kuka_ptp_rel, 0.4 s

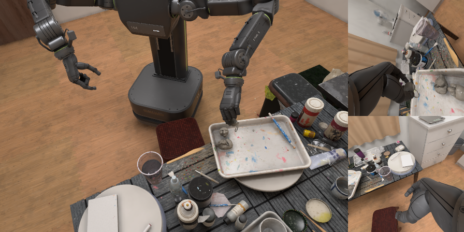R joints 118 22 -112 77 128 -57 62, 564 19 315, -41 56 -72, 88 5 -46, 26, tips 12 13 104, 13 66 105, 5 36 62, -8 34 55, -17 33 50. L joints 4 103 -15 109 61 -35 18, 505 497 198, 22 38 -90, -96 24 -13, 11, tips 12 -23 105, 13 -56 106, 5 -38 53, -9 -36 48, -18 -35 43. Torso joints 375. Camera 1023 529 859, -56 -27 -78, -35 93 -8

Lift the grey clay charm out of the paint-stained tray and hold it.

R: PTP_REL {A1 -10.74, A2 3.55, A3 5.32, A4 -2.28, A5 9.13, A6 1.99, A7 -3.91}
R: GRIP(26.6)
L: PTP_REL {A1 -20.75, A2 6.44, A3 25.19, A4 10.29, A5 -3.94, A6 -6.74, A7 21.32}
L: GRIP(0.0)
